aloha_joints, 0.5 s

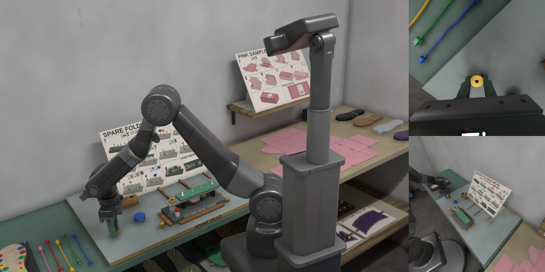R joints -61 51 79 0 50 -3, 383 447 838, 0 0 -100, 90 -43 0, 27. Torso joints 440. Base. Camera -876 551 1699, 86 -33 -39, -38 -92 -7
[-1.064, 0.884, 1.384, -0.005, 0.872, -0.058, 0.24, 0.440, 0.000, 0.000, 0.000]

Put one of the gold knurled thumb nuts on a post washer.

[-0.977, 0.683, 1.544, -0.002, 0.909, -0.414, 0.00, 0.440, 0.000, 0.000, 0.000]
